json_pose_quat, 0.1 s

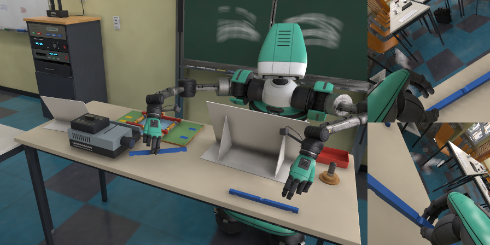R 714 -366 55, 12 -12 -99, 78 63 2, 9, tips 15 34 124, 24 58 125, 7 58 125, -10 43 56, -22 42 51. L 714 203 65, -1 -16 -99, -100 -4 2, 28, tips 15 -25 125, 23 -68 125, 6 -68 125, -10 -40 66, -22 -39 59. Base. Camera 1638 300 715, -79 -44 -42, -50 87 2
{"right": {"position": [0.714, -0.366, 0.055], "rotation": [0.081, 0.431, 0.899, -0.027], "gripper": 0.009, "thumb": [0.015, 0.034, 0.124], "index": [0.024, 0.058, 0.125], "middle": [0.007, 0.058, 0.125], "ring": [-0.010, 0.043, 0.056], "little": [-0.022, 0.042, 0.051]}, "left": {"position": [0.714, 0.203, 0.065], "rotation": [0.062, 0.718, -0.691, 0.051], "gripper": 0.028, "thumb": [0.015, -0.025, 0.125], "index": [0.023, -0.068, 0.125], "middle": [0.006, -0.068, 0.125], "ring": [-0.010, -0.040, 0.066], "little": [-0.022, -0.039, 0.059]}, "base": [0.000, 0.000, 0.000]}

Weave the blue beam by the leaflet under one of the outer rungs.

{"right": {"position": [0.726, -0.366, 0.039], "rotation": [0.082, 0.455, 0.887, -0.028], "gripper": 0.000, "thumb": [0.017, 0.053, 0.118], "index": [0.022, 0.049, 0.122], "middle": [0.006, 0.049, 0.120], "ring": [-0.011, 0.043, 0.055], "little": [-0.021, 0.041, 0.051]}, "left": {"position": [0.723, 0.188, 0.056], "rotation": [0.057, 0.731, -0.677, 0.061], "thumb": [0.015, -0.025, 0.124], "index": [0.023, -0.069, 0.125], "little": [-0.021, -0.039, 0.059]}}
